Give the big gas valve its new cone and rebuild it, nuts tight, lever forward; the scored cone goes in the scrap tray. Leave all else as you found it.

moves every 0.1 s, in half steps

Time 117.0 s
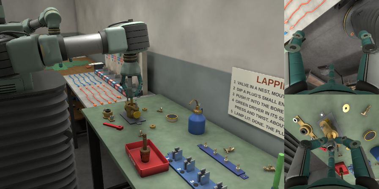C519 R487589506500600500583500444024t500480646i516509646m482510646e493519436 L386563571500600500543500410142t500582647i571459647m429459647e321524588

R498502495
R500502496
R502504496
hold
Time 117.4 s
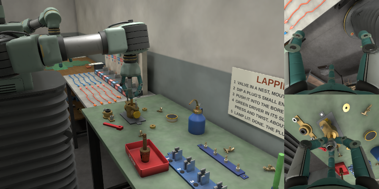C519 R487589506500600500583500444024t500480646i516509647m482510646e493520436 L386563571500600500543500410142t500582647i571459647m429459647e321524588

R500500500
R498498499
R496498498
hold
hold
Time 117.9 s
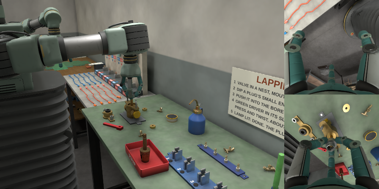C519 R487590506500600500583500444024t500480646i516509647m482510646e493520436 L386563571500600500543500410142t500582647i571459647m429459647e321524588

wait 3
R499506497
R499514497
R499528497
R499534497
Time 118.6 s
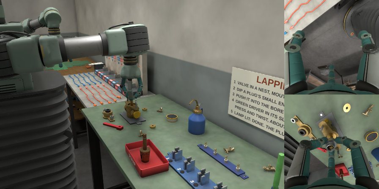C519 R487592506500600500583500444024t500480646i516509647m482510646e493522436 L386563571500600500543500410142t500582647i571459647m429459647e321524588

R499534497
R499530497
R499520497
hold
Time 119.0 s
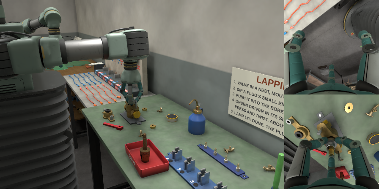C519 R487597506500600500583500444024t500480646i516509647m482510646e493525437 L386563571500600500543500410142t500582647i571459647m429459647e321524588

hold
hold
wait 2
R499498497t500506497i492495496m509496496
R499494497t500501500i499500500m501500500
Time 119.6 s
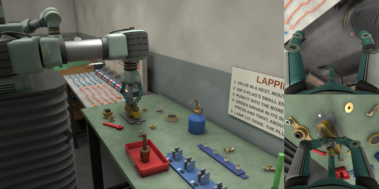C519 R487598506500600500583500444025t500479646i516509646m481510646e493525437 L386563571500600500543500410142t500582647i571459647m429459647e321524588

R499484497t500499500i501501500m499501500
R499468497t500497500i502501500m498501500
R499446497t500496500i503501500m497501500
R499428497t500492500i508505500m494504500
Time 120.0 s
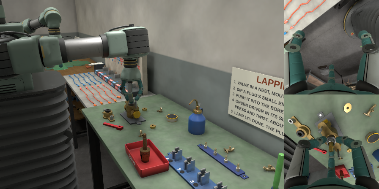C519 R487593506500600500583500444032t500475646i519511647m478512647e493523437 L386563572500600500543500410142t500582647i571459647m429459647e321524588

R499418497t500490500i511507500m491505500
R495418497t500492500
R480434499m496503500e495468506
R459456502t500498500
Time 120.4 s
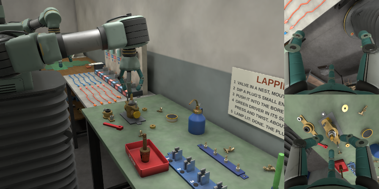C519 R486583506500600500583500444051t500466647i529517647m471516647e493515436 L386563571500600500543500410142t500582647i571459647m429459647e321524588

R429486503i501500500
R403508506500498500500
R385522508
R379530510
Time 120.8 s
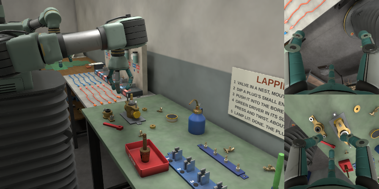C519 R471583508500600500583500444052t500466647i530517647m470517647e491516439 L386563571500600500543500410142t500582647i571459647m429459647e321524588

R392540507
R413554504
R446572501
R471586499
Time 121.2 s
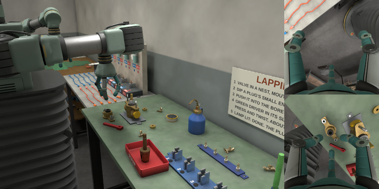C519 R459591509500600500583500444052t500466647i530517647m470517647e489521446 L386563572500600500543500410142t500582647i571459647m429459647e321524588

R489582499
R496566498
R497540496
R499520497
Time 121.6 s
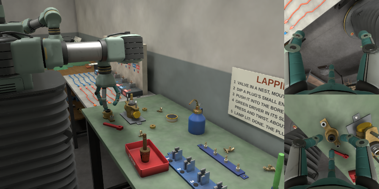C519 R458602509500600500583500444052t500466647i530517647m470517647e489529447 L386563571500600500543500410142t500582647i571459647m429459647e321524588

hold
hold
R499498497
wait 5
R499498497500486500500
